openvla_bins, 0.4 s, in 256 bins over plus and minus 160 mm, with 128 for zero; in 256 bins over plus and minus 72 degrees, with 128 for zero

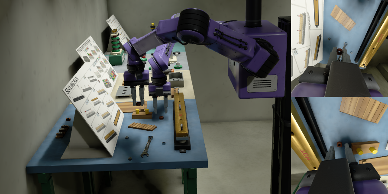R 68 58 1778, 7 95 31, -100 5 7, 34. L -28 19 1576, 6 95 31, 100 -5 -6, 19. Base. Camera 655, -6 -95 -31

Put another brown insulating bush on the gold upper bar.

129 136 130 128 128 128 91 128 128 128 128 128 128 37 128 128 128
